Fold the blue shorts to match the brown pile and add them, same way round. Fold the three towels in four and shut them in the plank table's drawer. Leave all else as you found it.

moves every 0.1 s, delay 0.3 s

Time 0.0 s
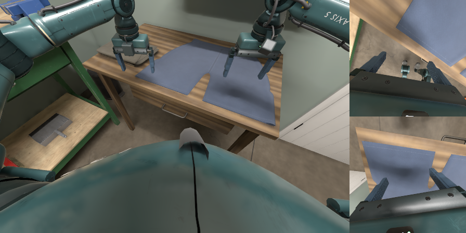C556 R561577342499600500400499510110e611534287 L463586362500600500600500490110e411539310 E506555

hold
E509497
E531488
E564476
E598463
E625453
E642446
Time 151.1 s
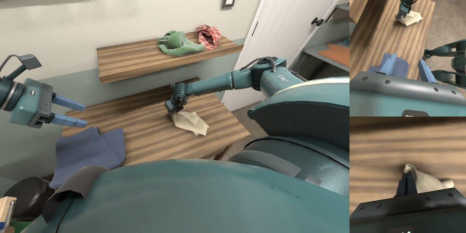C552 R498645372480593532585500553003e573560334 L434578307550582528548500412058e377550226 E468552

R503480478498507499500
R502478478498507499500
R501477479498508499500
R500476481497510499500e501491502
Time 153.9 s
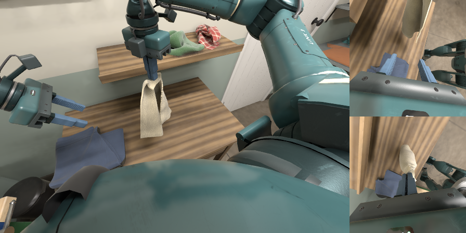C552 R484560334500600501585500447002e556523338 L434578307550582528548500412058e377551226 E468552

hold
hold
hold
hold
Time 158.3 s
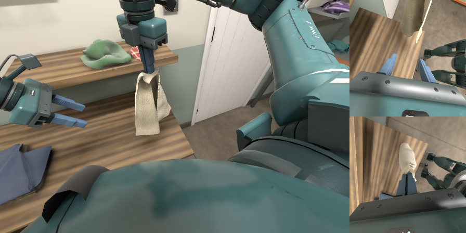C552 R483557333499600500582500443002e556520338 L434578307550582528548500412058e377551226 E468552

hold
E501500
E514496
E540489
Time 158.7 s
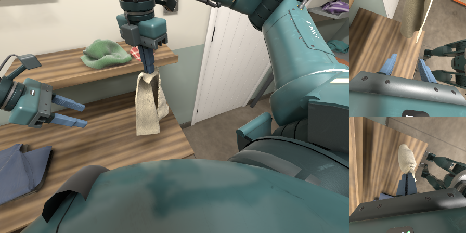C552 R483557333499600500582500443002e556520338 L434578307550582528548500412058e377551226 E468552

E566481
E577478
E564481
hold
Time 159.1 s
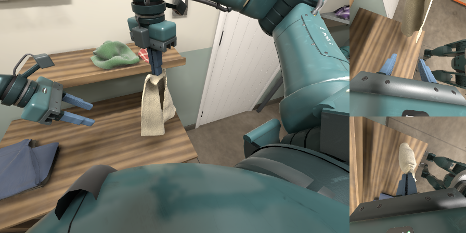C550 R497558335499600500575500433002e569521330 L444579315553582521537500407058e377551241 E476550

hold
hold
hold
hold
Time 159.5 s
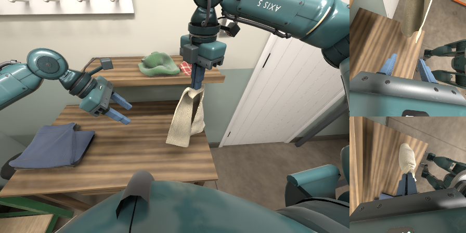C546 R520559333500600500559500419002e589522312 L464580324556582509516500401058e383553267 E488546

hold
hold
hold
hold
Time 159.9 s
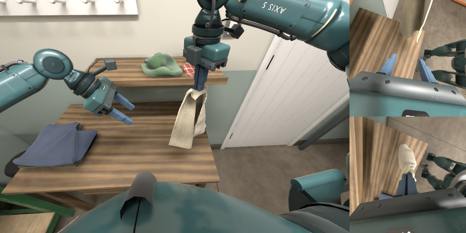C546 R520559332500600500558500419002e590522312 L465580325557582509515500401058e383553268 E488546

hold
hold
hold
hold
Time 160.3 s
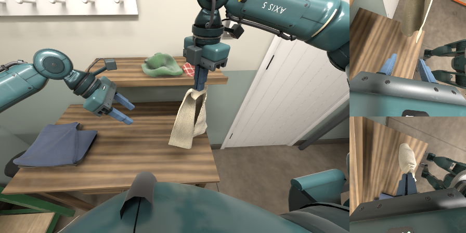C546 R520559332500600500558500419002e590522312 L465580325557582509515500401058e383553268 E488546

hold
hold
hold
hold
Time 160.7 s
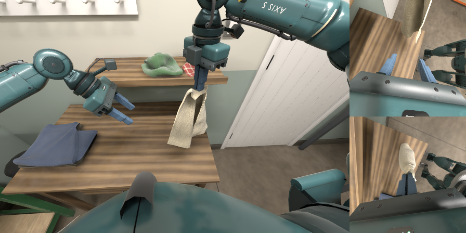C546 R520559332500600500558500419002e590522312 L465580325557582509515500401058e383553268 E488546

hold
hold
hold
L501504498500500497500
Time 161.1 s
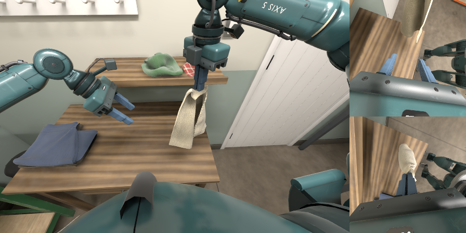C546 R520559332500600500558500419002e590522312 L465580325557582509515500401058e383553268 E488546

L502509495501501494497
L503513493501501491500
L504514493501501489497
L505516493501501488500
L506517493502501488497
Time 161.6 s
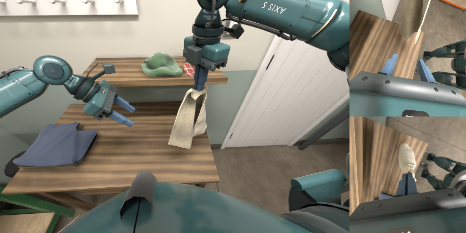C546 R520559332499600500558500419002e590522312 L466584323564576509514500401052e382557264 E488546

L507517493502501487500
L508518494502502487496
L509518494501502487500
L511518495501501487500
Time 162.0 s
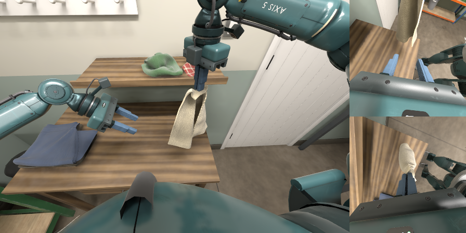C546 R520559332499600500558500419002e590522312 L468591320575565510512500401049e380564257 E488546

L514518496501501487500
L517517496501501487500
L521516497501501488500e510521498
L525514498501501489500
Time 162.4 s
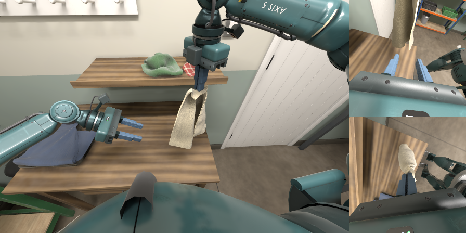C546 R520559332499600500558500419002e590522312 L473598318587549509510500401045e381574253 E488546

L525512499501501491500
L522510499501500493500
L513506499501500495500
L505502499500500498500
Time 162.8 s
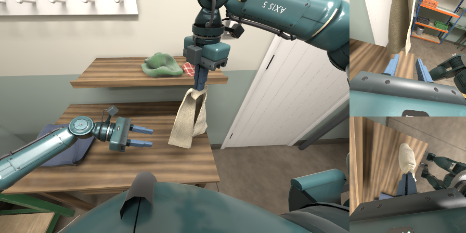C546 R520559332499600500558500419002e590522312 L483604317593535508508500400045e386583253 E488546

L500500500
hold
hold
hold
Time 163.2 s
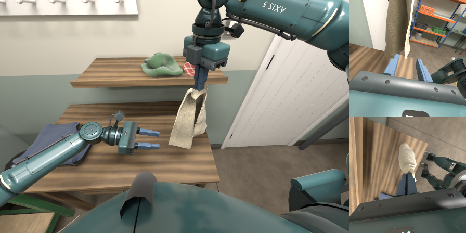C546 R520559332499600500558500419002e590522312 L486606317595531508508500400045e389586253 E488546

hold
hold
hold
hold
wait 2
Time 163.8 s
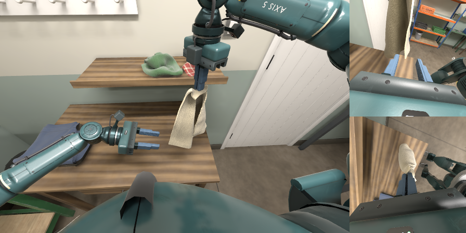C546 R520559332499600500558500419002e590522312 L486606317595531508508500400045e389586253 E488546

hold
L506503501
L513506502
L518507502
L519509503
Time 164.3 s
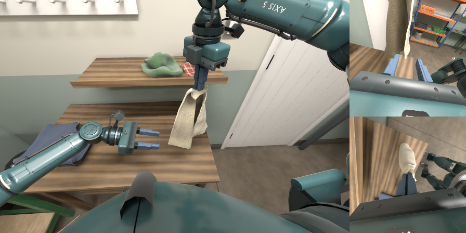C546 R520559332499600500558500419002e590522312 L486606317595531508509500400045e389586253 E488546

L520509503
L520509503
L518508502e510502509
L515506502
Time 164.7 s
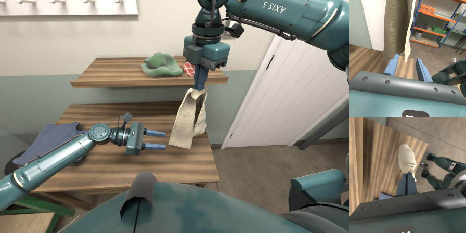C546 R520559332500600500558500419002e590522312 L494609318595531508508500400045e394589257 E488546

L508503501
hold
L500500500
L500500500500500500485
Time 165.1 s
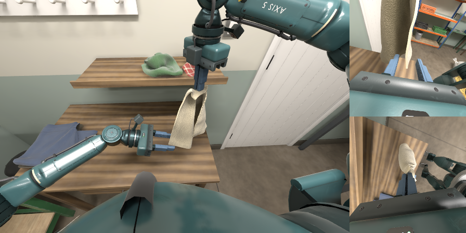C546 R520559332499600500558500419002e590522312 L501613319595531508508500400045e398591260 E488546

hold
hold
hold
L500499500500500500470
